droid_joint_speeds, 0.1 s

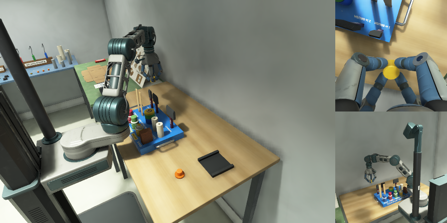R joints 14 -59 34 61 0 84 -17, 547 294 208, 0 0 -100, 46 89 0, 25, tips 0 -22 156, 23 0 156, 0 22 157, -22 0 156. Torso joints 573. Base. Camera 132 -776 676, 35 77 -53, 88 -46 -8

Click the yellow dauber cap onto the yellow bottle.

[0.74, -0.85, -0.49, 0.57, 0.17, -0.08, -0.06, 0.93, 0.000, 0.000, 0.000, 0.000, 0.000, 0.000, 0.000, 0.000, 0.000, 0.000, 0.000, 0.000, 0.022, 0.000, 0.000, 0.00]
